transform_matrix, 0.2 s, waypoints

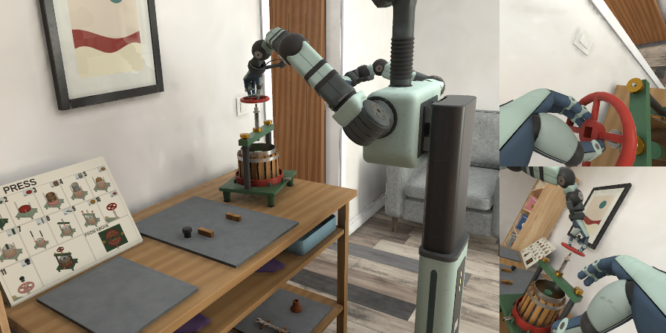R 427 -295 353, 6 67 -74, 60 58 56, 60, tips 13 3 105, 20 76 105, 5 76 105, -8 34 55. L 599 -3 383, 0 0 -100, -88 48 0, 25, tips 13 -20 104, 20 -57 105, 6 -58 105, -8 -36 47. Base. Camera -401 1368 643, 58 -76 -30, -80 -59 -5
right matrix: -0.801 0.595 0.058 0.427 0.475 0.575 0.666 -0.295 0.363 0.561 -0.744 0.353; gripper: 0.060; thumb: 0.013 0.003 0.105; index: 0.020 0.076 0.105; middle: 0.005 0.076 0.105; ring: -0.008 0.034 0.055
left matrix: -0.476 -0.879 0.003 0.599 -0.879 0.476 0.000 -0.003 -0.002 -0.003 -1.000 0.383; gripper: 0.025; thumb: 0.013 -0.020 0.104; index: 0.020 -0.057 0.105; middle: 0.006 -0.058 0.105; ring: -0.008 -0.036 0.047
base: 0.000 0.000 0.000

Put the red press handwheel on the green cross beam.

right matrix: -0.801 0.596 0.057 0.427 0.475 0.575 0.666 -0.296 0.365 0.561 -0.744 0.352; gripper: 0.061
left matrix: -0.476 -0.879 -0.002 0.598 -0.879 0.476 0.011 -0.006 -0.009 0.007 -1.000 0.379; gripper: 0.010; thumb: 0.014 -0.039 0.099; index: 0.019 -0.049 0.103; middle: 0.005 -0.047 0.102
